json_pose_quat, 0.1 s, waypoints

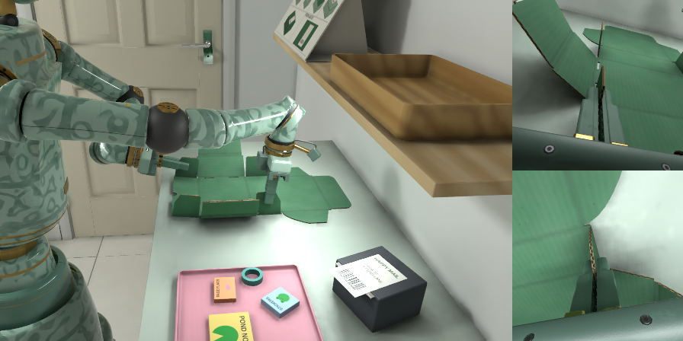R 638 -158 849, -14 0 -99, -10 -99 1, 2. L 455 70 844, 96 -10 -26, -10 -99 -1, 2. Base. Camera 373 -1041 1366, 23 87 -43, 97 -24 3
{"right": {"position": [0.638, -0.158, 0.849], "rotation": [0.002, 0.996, -0.051, -0.068], "gripper": 0.002}, "left": {"position": [0.455, 0.070, 0.844], "rotation": [0.028, 0.791, -0.043, 0.609], "gripper": 0.002}, "base": [0.000, 0.000, 0.000]}

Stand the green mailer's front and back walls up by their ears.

{"right": {"position": [0.637, -0.156, 0.847], "rotation": [-0.007, 0.996, -0.052, -0.073], "gripper": 0.000}, "left": {"position": [0.467, 0.069, 0.848], "rotation": [0.024, 0.855, -0.047, 0.516], "gripper": 0.000}, "base": [0.000, 0.000, -0.001]}
